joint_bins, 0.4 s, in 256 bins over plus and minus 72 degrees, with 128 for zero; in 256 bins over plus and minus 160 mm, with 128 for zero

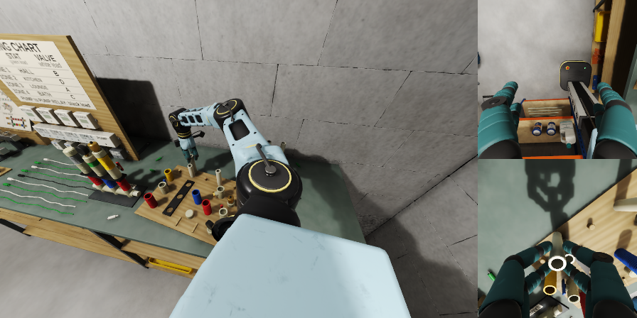R joints 89 67 -114 52 -75 71 24, 468 -593 118, 0 0 -100, -75 67 1, 13, tips 19 -14 131, 19 15 131, -19 15 131, -19 -15 131. L joints 133 78 -96 134 -56 109 -28, 291 259 396, 0 0 -100, 0 -100 0, 112, tips 19 66 131, 19 -66 131, -19 -66 131, -19 66 131. Torso joints 777. Base. Head -74 43. Camera 75 -81 662, 20 -71 -68, -96 -27 0

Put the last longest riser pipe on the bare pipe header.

128 128 128 128 128 128 128 0 128 132 128 128 124 128 128 125 128 128 131 128 128 128 128 128 128 128 128 255 128 128 128 128 128 128 128 128 128 128 128 128 128 128 128 128 128 128
